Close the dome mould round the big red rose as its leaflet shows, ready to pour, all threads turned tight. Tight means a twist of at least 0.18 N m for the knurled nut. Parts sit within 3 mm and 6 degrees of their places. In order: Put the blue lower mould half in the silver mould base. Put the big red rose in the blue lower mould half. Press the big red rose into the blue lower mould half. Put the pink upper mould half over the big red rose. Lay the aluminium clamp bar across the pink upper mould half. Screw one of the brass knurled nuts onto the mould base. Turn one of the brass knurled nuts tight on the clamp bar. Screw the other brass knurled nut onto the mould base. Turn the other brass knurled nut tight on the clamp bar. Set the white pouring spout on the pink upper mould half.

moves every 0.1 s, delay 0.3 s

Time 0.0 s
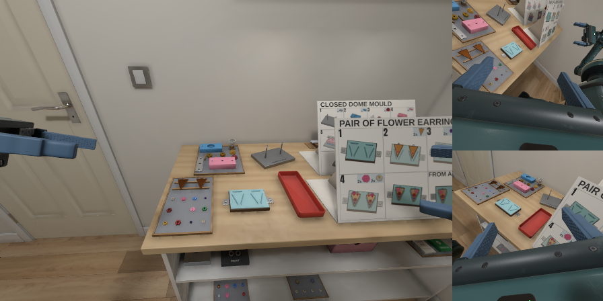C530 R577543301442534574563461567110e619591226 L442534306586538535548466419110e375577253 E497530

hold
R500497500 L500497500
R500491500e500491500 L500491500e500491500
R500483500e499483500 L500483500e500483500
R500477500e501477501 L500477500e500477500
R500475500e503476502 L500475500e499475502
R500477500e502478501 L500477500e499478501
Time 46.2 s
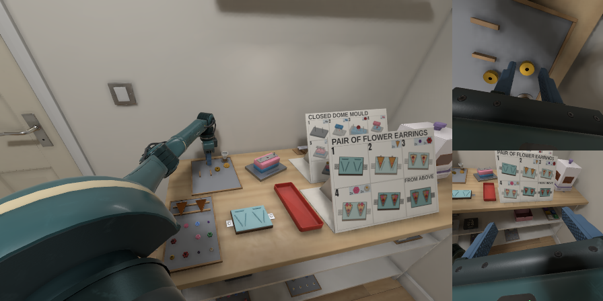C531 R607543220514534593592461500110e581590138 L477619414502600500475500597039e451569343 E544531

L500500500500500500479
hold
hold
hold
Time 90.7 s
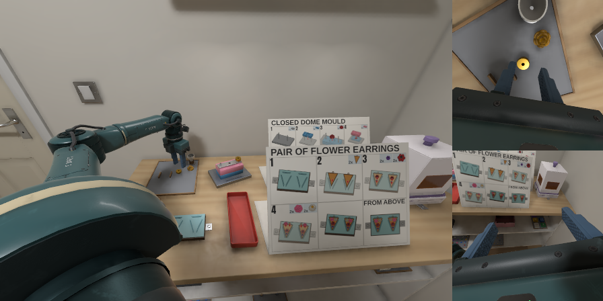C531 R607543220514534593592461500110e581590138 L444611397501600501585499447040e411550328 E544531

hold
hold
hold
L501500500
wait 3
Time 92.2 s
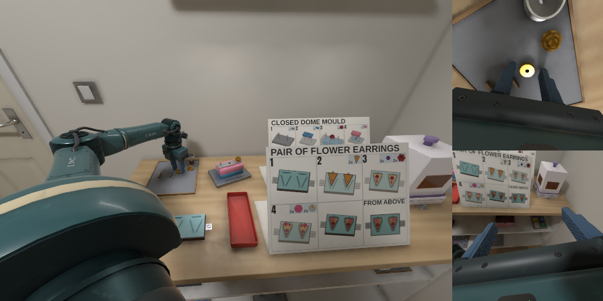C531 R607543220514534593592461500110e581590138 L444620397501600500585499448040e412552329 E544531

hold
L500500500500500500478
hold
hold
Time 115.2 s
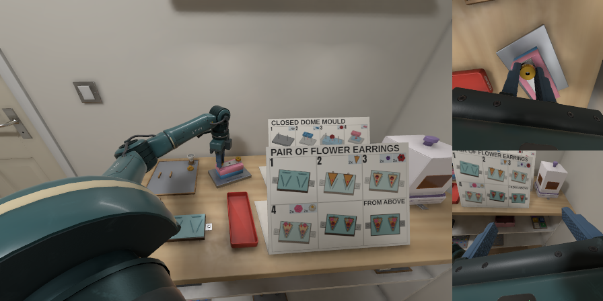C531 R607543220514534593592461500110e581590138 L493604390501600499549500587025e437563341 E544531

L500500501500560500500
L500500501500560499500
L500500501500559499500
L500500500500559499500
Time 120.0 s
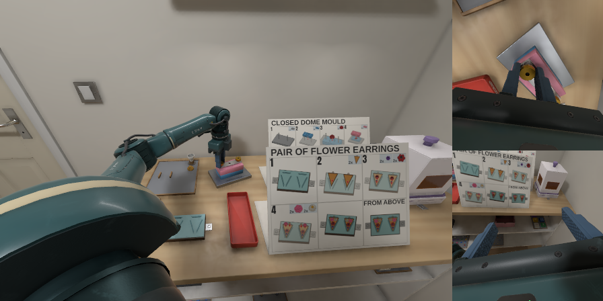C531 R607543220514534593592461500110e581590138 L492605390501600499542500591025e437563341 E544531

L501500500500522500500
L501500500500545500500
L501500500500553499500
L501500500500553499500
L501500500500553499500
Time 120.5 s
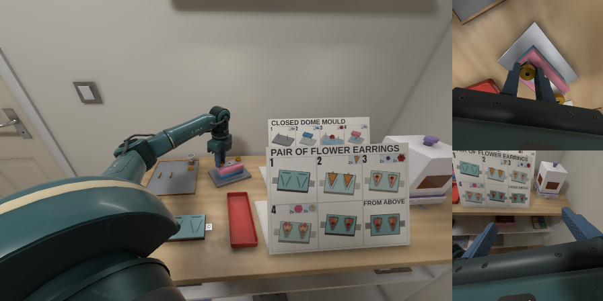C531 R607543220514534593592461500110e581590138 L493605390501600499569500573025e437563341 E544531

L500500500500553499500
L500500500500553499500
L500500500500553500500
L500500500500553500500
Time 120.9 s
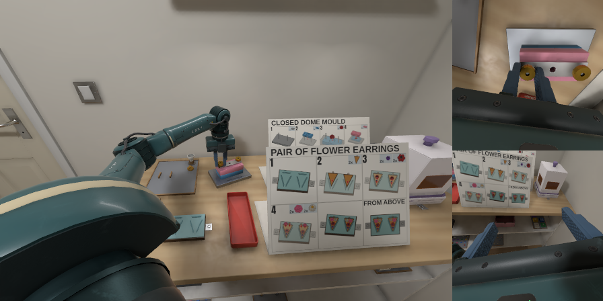C531 R607543220514534593592461500110e581590138 L493605390501600499600499502025e436562341 E544531

L500500500500553499500
L500500500500553499500
L500500500500553500500
L500500500500552500500
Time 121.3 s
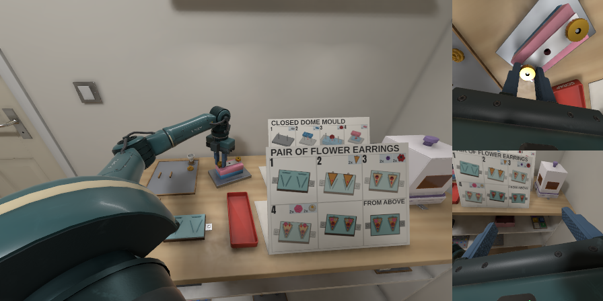C531 R607543220514534593592461500110e581590138 L493605390501600500571499430025e436561341 E544531

L500500500500552500500
L499500500500553500500
L499500501499553500500
L499500501499553500500
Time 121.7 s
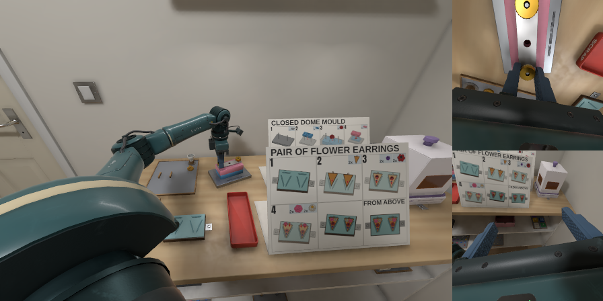C531 R607543220514534593592461500110e581590138 L493605390501600500500500400025e435560341 E544531

L500499501500551500500
L500499501500542499500
L500499501500533499500
L500499501500529500500
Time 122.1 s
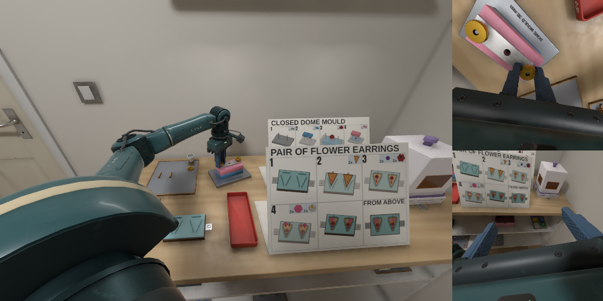C531 R607543220514534593592461500110e581590138 L493605390501600499429500430025e436559342 E544531

L500499501501528500500
L500499501501528500500
L500500500500528500500
L500500500499528500500
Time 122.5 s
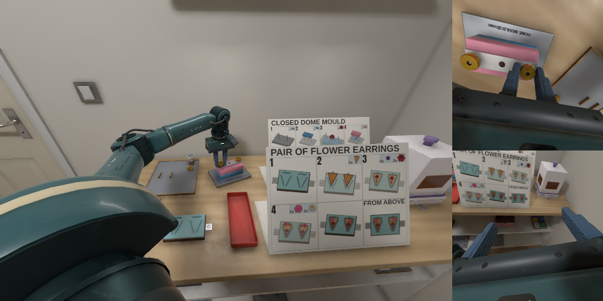C531 R607543220514534593592461500110e581590138 L493605390501600499405501469026e435559342 E544531

L500500500500526500500
L500500500500516500500
hold
hold
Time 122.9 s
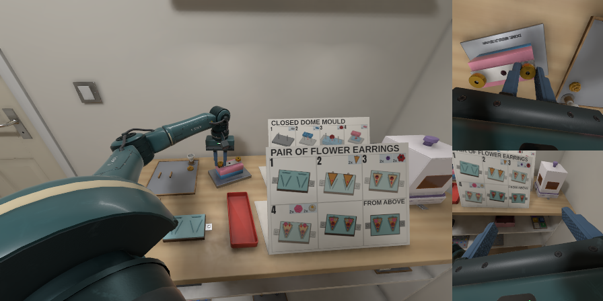C531 R607543220514534593592461500110e581590138 L493605390501600499400501509026e435559342 E544531

L500500499500507500500
L500500499500514500500
L500500500500517500500
L500500500500516500500
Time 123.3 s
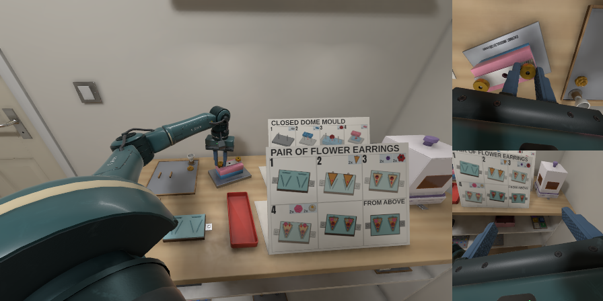C531 R607543220514534593592461500110e581590138 L493605390501600499401501517025e435559342 E544531

L500500500500510500500
hold
hold
L500500500500476500510
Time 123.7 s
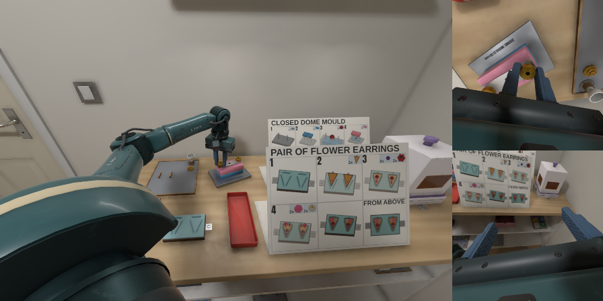C531 R607543220514534593592461500110e581590138 L493605390501600500407501537025e435558342 E544531

L500500500500453500508
L500500500500444500500
L500500500500444500500
L500500500500444500500
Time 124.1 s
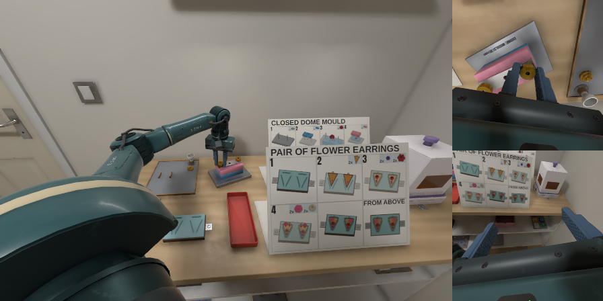C531 R607543220514534593592461500110e581590138 L493605390501600499400501504033e435559342 E544531

L500500500500447500484
L500500500500467500500
L501500500500488500500
hold
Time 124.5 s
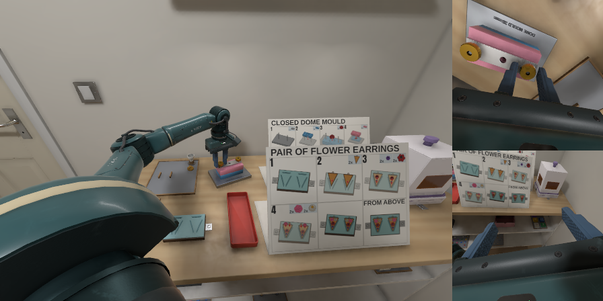C531 R607543220514534593592461500110e581590138 L492605390501600499429500429026e435560341 E544531

hold
hold
L500500500500510500500
L500500500500520500500
L500500500500524500500
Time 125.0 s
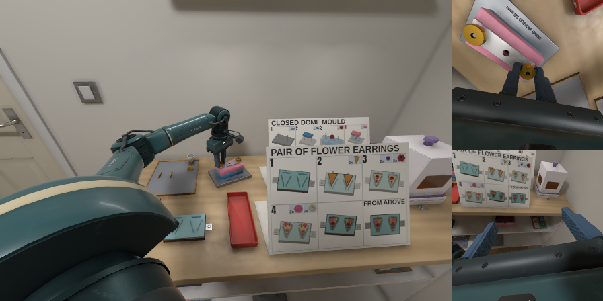C531 R607543220514534593592461500110e581590138 L493605390501600499437500422025e436560342 E544531

L500500501500523500500
L500500501500523500500
L500500501500522500500
L500500500500514500500
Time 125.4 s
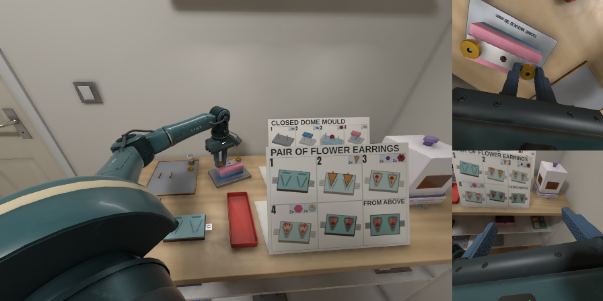C531 R607543220514534593592461500110e581590138 L493605390501600499416501445025e435559342 E544531

hold
hold
L500500500500507500500
L500500500500514500500
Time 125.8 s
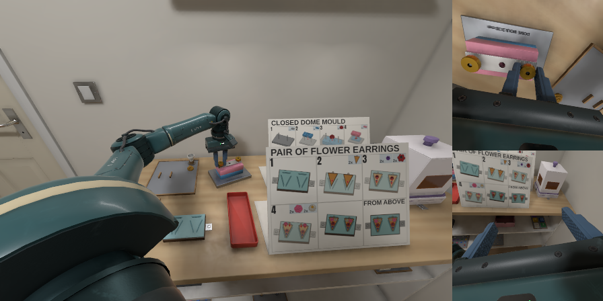C531 R607543220514534593592461500110e581590138 L493605390501600499407501464025e435559342 E544531

L500500500500517500500
L500500500500515500500
L500500500500509500500
hold
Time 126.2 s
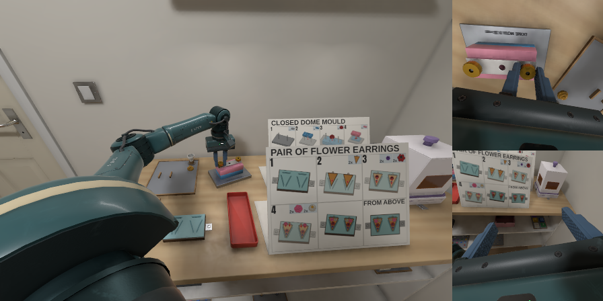C531 R607543220514534593592461500110e581590138 L493605390501600499402501480025e435559342 E544531

L500500500500501500490
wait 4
L500500500500507500500
L500500500500514500500
L500500500500517500500
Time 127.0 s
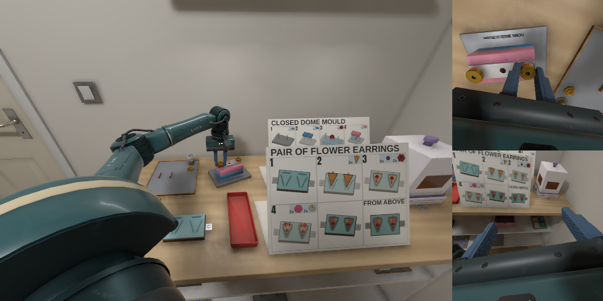C531 R607543220514534593592461500110e581590138 L493605390501600500401501488025e435559342 E544531

L500500500500516500500
L500500500500510500500
hold
hold
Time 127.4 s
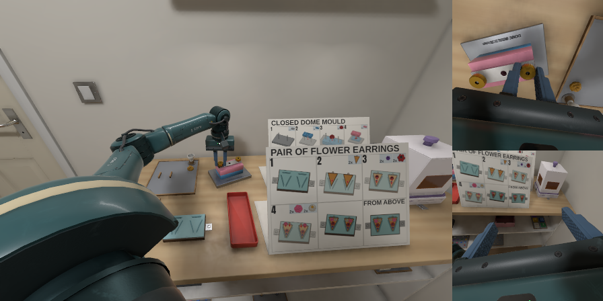C531 R607543220514534593592461500110e581590138 L493605390501600500400501506025e435559342 E544531

L500500500500501500511
hold
hold
hold
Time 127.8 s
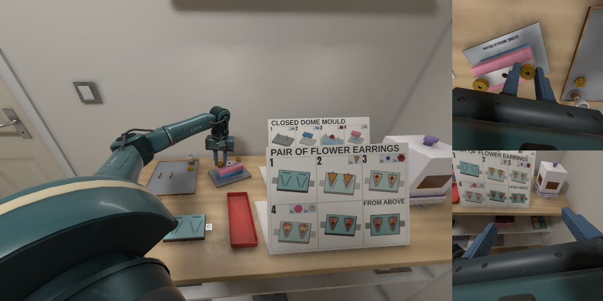C531 R607543220514534593592461500110e581590138 L493605390501600500401501512025e435559342 E544531

L500497500
L498485501499497500500
L494474502497490500511
L485477504493474499500
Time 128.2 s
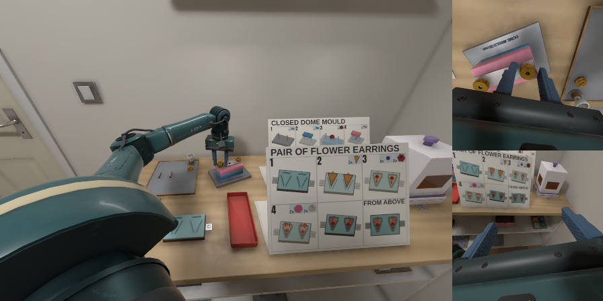C531 R607543220514534593592461500110e581590138 L493605390501600500401501513036e435559342 E544531

L477488507490458499500
L473497509489451497500
L474502509489449495500
L475505510490449492500
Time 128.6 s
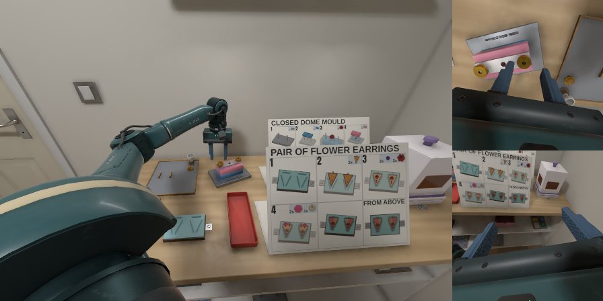C531 R607543220514534593592461500110e581590138 L488596392503600493401502485047e435556342 E544531

L476506512492449490500
L475505514494449489500
L475504515496449488500
L475504516498450488500
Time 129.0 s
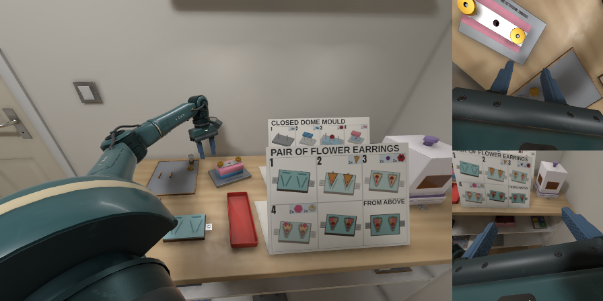C531 R607543220514534593592461500110e581590138 L477597396522596485440502420047e427556338 E544531

L473504517500450488500
L472503518503449488500
L471502518505450489500e471467472
L471501516506457491500e480474477
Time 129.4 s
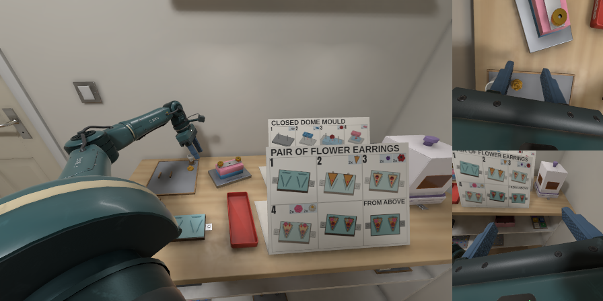C531 R607543220514534593592461500110e581590138 L466599403544590506512500401047e411549329 E544531

L474501514506466493500
L484501508504481496500
hold
hold
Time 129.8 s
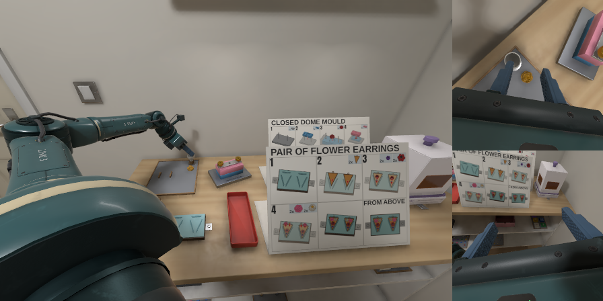C531 R607543220514534593592461500110e581590138 L453600410541581542573499431047e402538319 E544531

hold
L504509506
L509518512
L511523514
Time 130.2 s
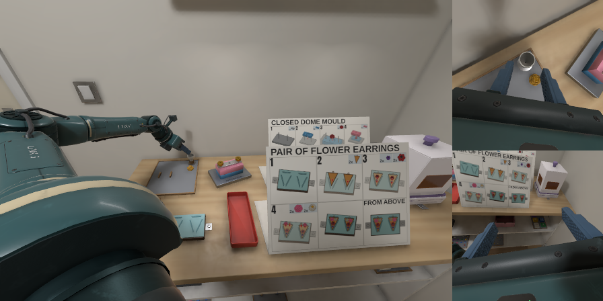C531 R607543220514534593592461500110e581590138 L451600411538579548580498439047e401537318 E544531

L509521513500499500500
L506515509
L504509505
hold
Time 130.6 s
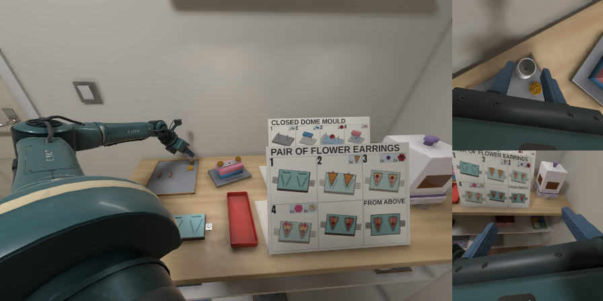C531 R607543220514534593592461500110e581590138 L455608417538579548580498440047e406544324 E544531

L500501501
hold
L500500500500500500480
hold
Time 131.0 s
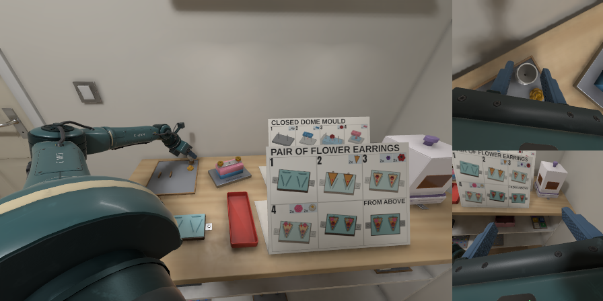C531 R607543220514534593592461500110e581590138 L456611418538579548580498440047e407546325 E544531

hold
hold
hold
hold
hold
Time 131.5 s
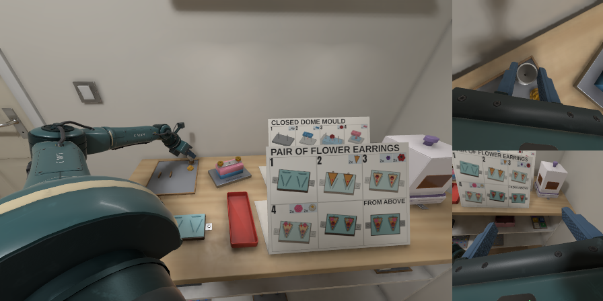C531 R607543220514534593592461500110e581590138 L456611418538579548580498440033e407546325 E544531

L500500500500500500490
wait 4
L501483499
L504466497
L514459490500502500500
L526462482500504500500
L535467476500505500500
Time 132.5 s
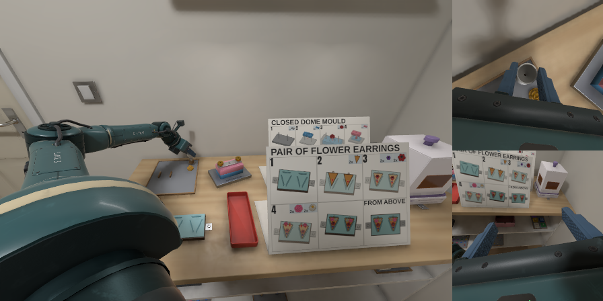C531 R607543220514534593592461500110e581590138 L457601417538579548580498440033e406544324 E544531

L540473472500505500500
L542480470500505500500
L543487469499506500500
L544498469499506500500
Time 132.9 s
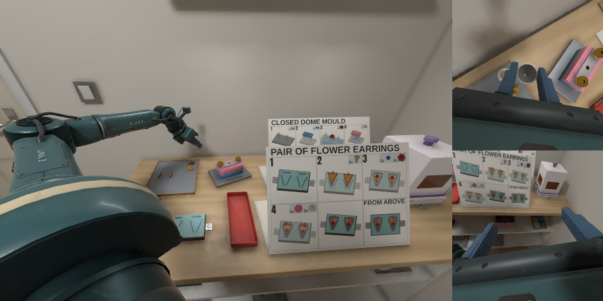C531 R607543220514534593592461500110e581590138 L470589407540579546576499435033e404541322 E544531

L543507470500505500500
L536513474500504499500
L527514480500503499500
L515510489500502500500
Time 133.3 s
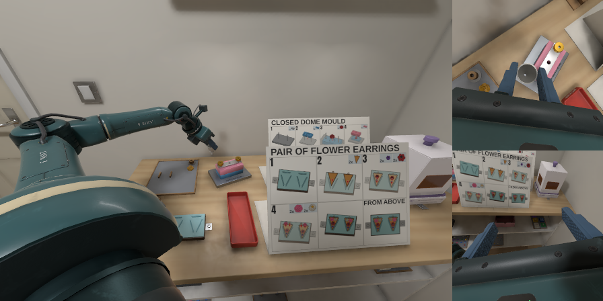C531 R607543220514534593592461500110e581590138 L489587394543580542570499429033e406543324 E544531

hold
hold
hold
hold
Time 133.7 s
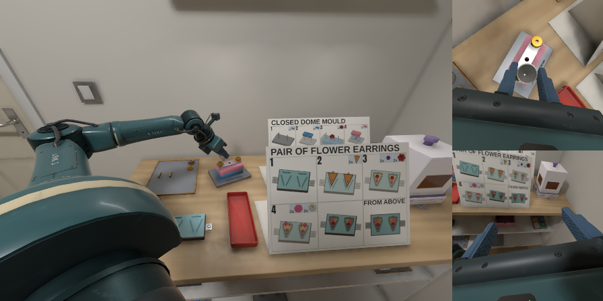C531 R607543220514534593592461500110e581590138 L496591389545580541568499427033e408546326 E544531

L510502510
L520504519
L519507517e520518515
L511508510500500500500
L504506504
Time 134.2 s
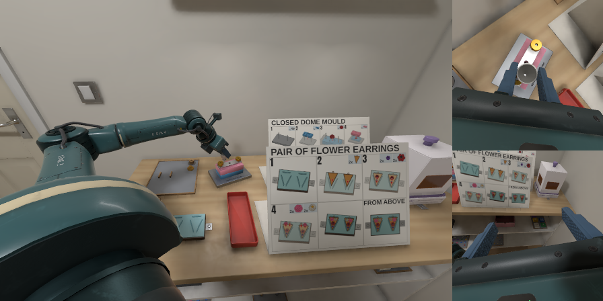C531 R607543220514534593592461500110e581590138 L501592393545580540568499427033e413552330 E544531

L501506501
L500505500
L500504500
L500506500
